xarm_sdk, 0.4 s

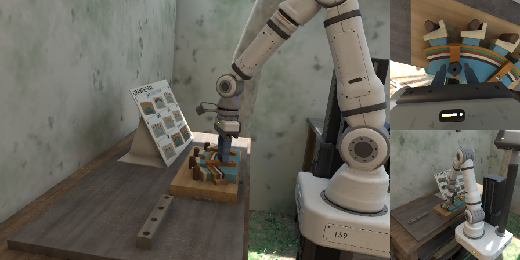R -52 -372 118, 0 -1 -100, -91 -42 1, 43. Base. Camera 963 -255 457, -95 -20 -25, -23 97 7
arm.set_servo_cartesian([-51.7, -372.5, 118.4, 179.7, -0.2, -65.1])
arm.set_gripper_position(334)
base.move(0.0, 0.0, 0.0)

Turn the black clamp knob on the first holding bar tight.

arm.set_servo_cartesian([-51.8, -372.6, 118.0, 179.6, 0.1, -10.5])
